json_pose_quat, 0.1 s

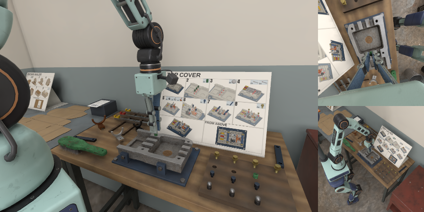R 397 38 110, 0 -1 -100, -96 -26 1, 11. Base. Camera 53 -311 360, 68 64 -34, 67 -74 -6
{"arm": {"position": [0.397, 0.038, 0.110], "rotation": [0.004, 0.795, -0.607, 0.000], "gripper": 0.011}, "base": [0.000, 0.000, 0.000]}

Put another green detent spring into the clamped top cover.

{"arm": {"position": [0.390, 0.061, 0.100], "rotation": [0.002, 0.794, -0.607, -0.003], "gripper": 0.008}}
